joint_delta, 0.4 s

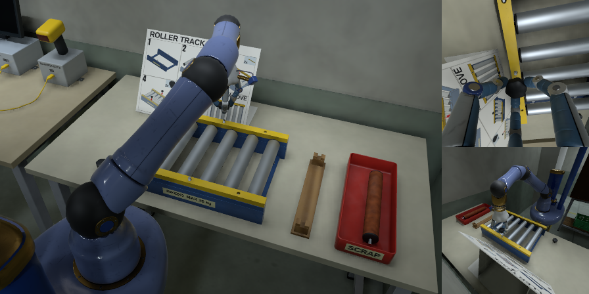R joints 34 53 55 65 -42 81 -126, 629 -75 153, 0 0 -100, -78 63 0, 31, tips 0 -22 147, 20 13 146, -20 12 146. Torso joints 537. Base. Camera -332 -387 841, 72 24 -65, 33 -94 2

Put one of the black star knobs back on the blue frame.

R502513490519493472506485t500508497i490494496m507496497 B500500500
